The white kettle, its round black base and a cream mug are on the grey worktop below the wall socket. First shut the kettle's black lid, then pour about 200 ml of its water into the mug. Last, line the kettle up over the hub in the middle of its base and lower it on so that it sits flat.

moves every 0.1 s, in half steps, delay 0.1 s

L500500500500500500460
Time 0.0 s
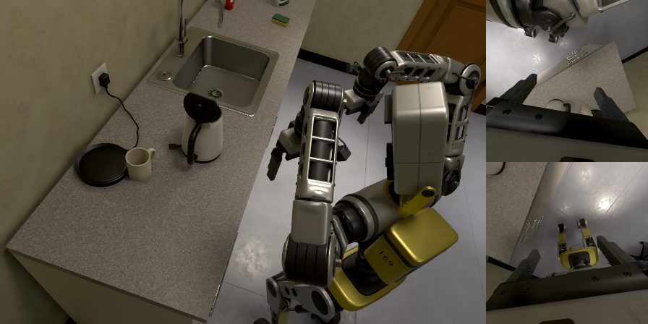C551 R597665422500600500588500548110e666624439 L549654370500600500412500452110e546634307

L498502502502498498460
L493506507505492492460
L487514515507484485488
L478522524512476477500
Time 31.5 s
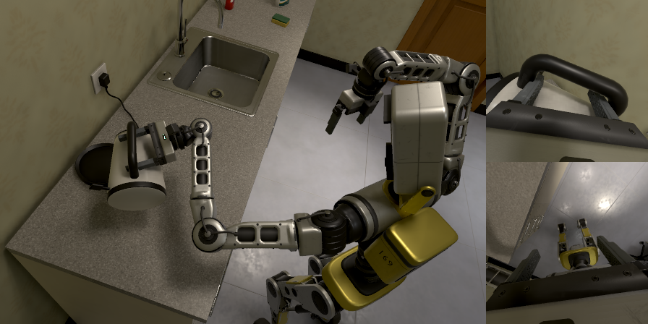C551 R597665422500600500588500548110e666623440 L443686394408518465462483591086e507702347

L502492500
L502492500496500500500
L504492502
hold
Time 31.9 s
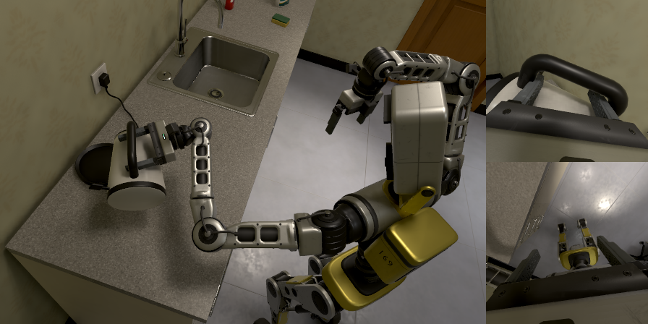C551 R597665422500600500588500548110e666623440 L443686394408518465462484591086e507702348

hold
L502494500
hold
hold
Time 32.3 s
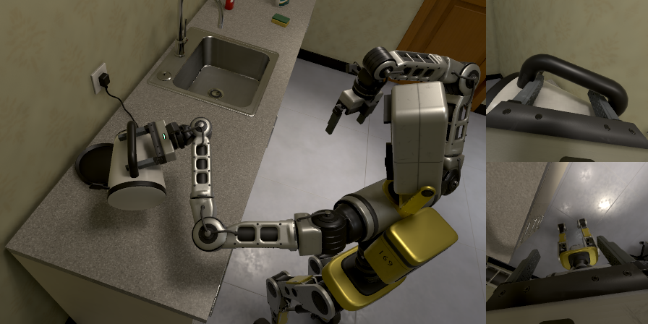C551 R597665422500600500588500548110e666623440 L443686395408518465462484591086e507702348

hold
L504492502496500500500
hold
L502490502496500500500
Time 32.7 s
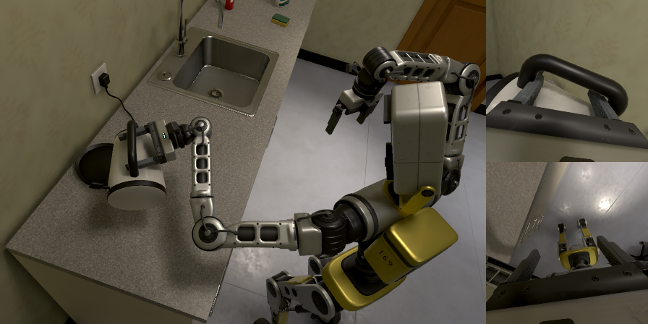C551 R597665422500600500588500548110e666623440 L443685395408518465462485591086e507702348

L502490502494500499500
L502492502
hold
hold
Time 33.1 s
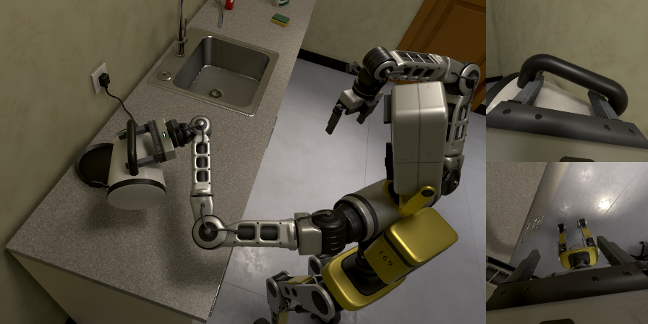C551 R597665422500600500588500548110e666623440 L443685396408517464462487592086e507701349

hold
hold
L504498496502500500500
L505502490506500501500
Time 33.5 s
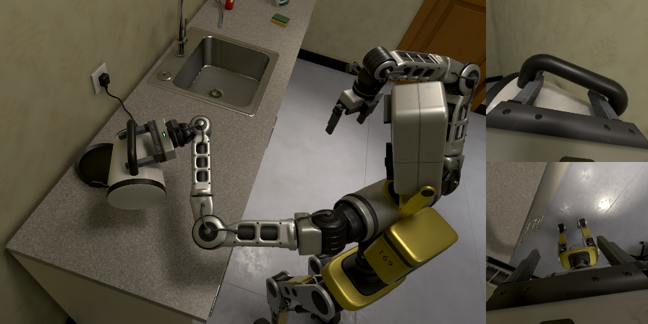C551 R597665422500600500588500548110e666623440 L443685396408517465462486592086e507701349

L506506482510500503500
L508510477516500505500
L509518471522500506500
L509520467526498504500
